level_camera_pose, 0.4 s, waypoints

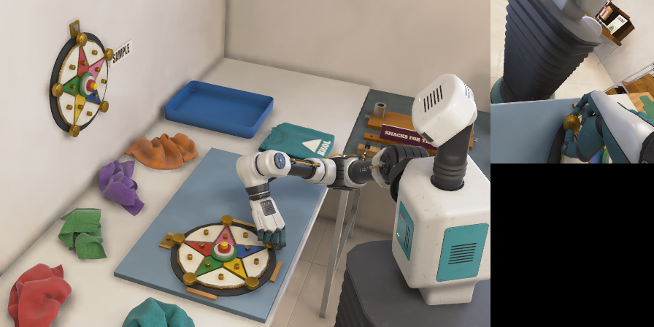R 131 1095 1249, 0 100 0, 47 0 -88, 17, tips 17 24 107, 17 68 109, 7 45 63, -10 43 56, -22 42 51. Base. Camera 1938, 3 55 83, 100 -5 0
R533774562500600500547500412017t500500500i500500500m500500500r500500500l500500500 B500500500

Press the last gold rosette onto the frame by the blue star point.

R533775562500600500547500412002t500508496i501490497l501499501
